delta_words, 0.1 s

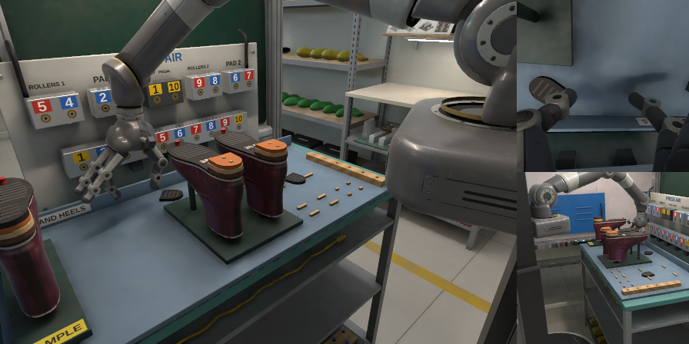R -321 387 752, -7 99 -8, -73 -11 -68, 76, tips 0 -50 175, 30 125 157, 0 49 178, -30 124 157. Base. Camera 479, -1 42 91, 100 2 0

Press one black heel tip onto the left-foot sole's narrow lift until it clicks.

R right 5 down 27 away 8 cw 2 tipleft 1t500501500i500500500m500500500r500500500
